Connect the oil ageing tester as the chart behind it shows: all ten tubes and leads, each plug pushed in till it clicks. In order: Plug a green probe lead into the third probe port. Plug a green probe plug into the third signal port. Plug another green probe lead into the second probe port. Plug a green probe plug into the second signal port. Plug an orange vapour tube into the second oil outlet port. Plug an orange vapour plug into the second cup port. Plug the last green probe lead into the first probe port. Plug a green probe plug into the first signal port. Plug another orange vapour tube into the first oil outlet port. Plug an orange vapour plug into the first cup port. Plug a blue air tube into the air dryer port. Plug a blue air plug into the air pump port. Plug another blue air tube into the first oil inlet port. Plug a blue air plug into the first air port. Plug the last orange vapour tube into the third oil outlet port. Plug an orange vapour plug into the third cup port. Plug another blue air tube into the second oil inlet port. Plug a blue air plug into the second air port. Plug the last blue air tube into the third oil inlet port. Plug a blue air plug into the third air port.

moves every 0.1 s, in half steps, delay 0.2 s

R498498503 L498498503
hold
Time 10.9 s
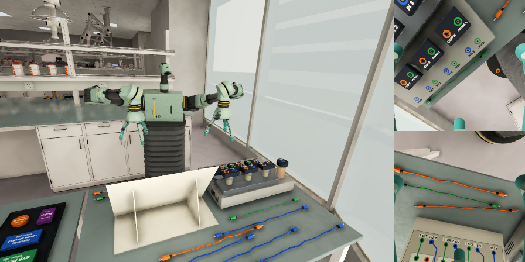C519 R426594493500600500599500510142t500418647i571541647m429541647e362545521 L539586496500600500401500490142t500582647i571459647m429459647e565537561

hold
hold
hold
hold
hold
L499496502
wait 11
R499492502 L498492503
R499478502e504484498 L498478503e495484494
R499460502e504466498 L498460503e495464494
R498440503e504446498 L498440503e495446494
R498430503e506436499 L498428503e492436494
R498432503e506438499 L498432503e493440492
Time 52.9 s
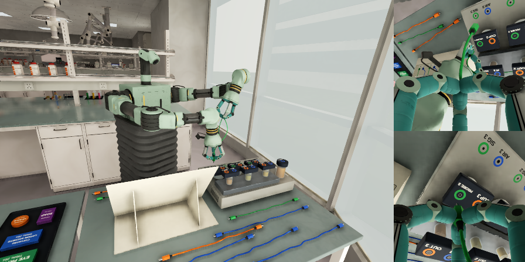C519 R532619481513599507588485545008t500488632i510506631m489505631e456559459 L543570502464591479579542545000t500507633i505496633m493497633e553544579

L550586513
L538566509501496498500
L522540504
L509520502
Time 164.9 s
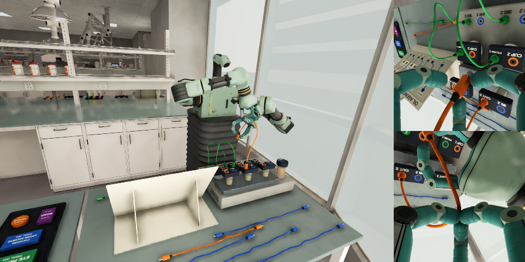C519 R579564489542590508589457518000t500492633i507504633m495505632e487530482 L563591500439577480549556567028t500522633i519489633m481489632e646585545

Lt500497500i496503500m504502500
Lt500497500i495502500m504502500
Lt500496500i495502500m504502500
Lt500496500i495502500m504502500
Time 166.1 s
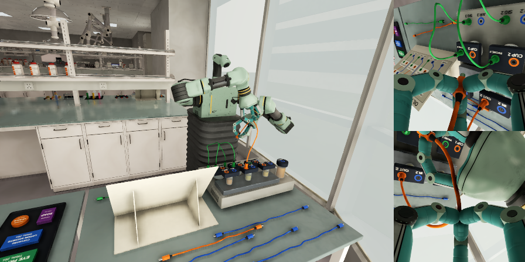C519 R579564489542590508589457518000t500492633i507504633m495505632e487530482 L563591500439577480549556567008t500513632i509495631m489494631e646585545

Rt500503494i492495491m505495492
Rt500489499i508504498m490503499
Rt500485500i513508499m484507500
Rt500484502i515509501m483509502
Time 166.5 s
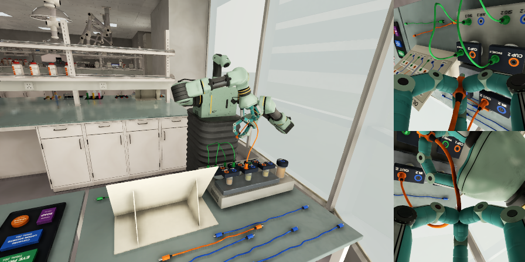C519 R579564489542590508589457518002t500489631i508504631m494505630e487530482 L563591500439577480549556567008t500513632i509495631m489494631e646585545

Rt500492501i509506502m490505502
Rt500498500i503502501m497502501
Rt500501500
hold
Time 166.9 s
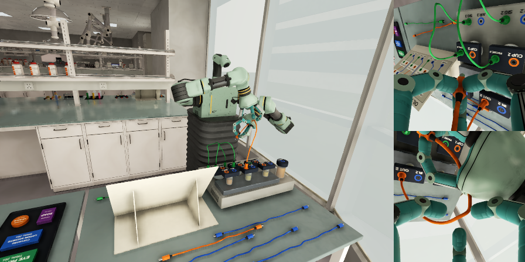C519 R579564489542590508589457518033t500476633i521512632m479512633e487530482 L563591500439577480549556567008t500513632i509495631m489494631e646585545

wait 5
R496496502
R489494501
R478490499
R465486496 Lt500485488i481510483
R456486494498498506500
R452486493497498513500
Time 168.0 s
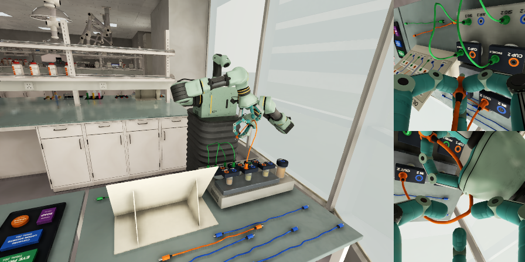C519 R576563489542590508589457518032t500476633i521512632m479512633e484529483 L563591500439577480549556567008t500513632i509495631m489494631e646585545

R452492493495496524500
R456496494492494534500
R459500494491494541500
R462502496490494543500
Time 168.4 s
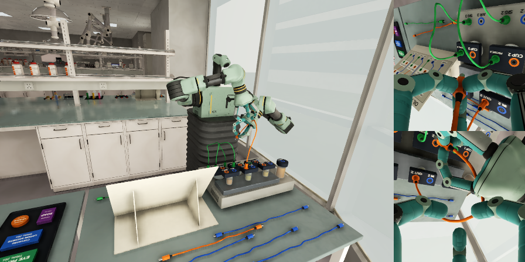C519 R569562487535593507591464520032t500476633i521512632m479512633e481525484 L562591500439577480549556567008t500513632i509495631m489494631e646585545

R467500497491496538500
R474500498492496530500
R481498498495498519500
hold
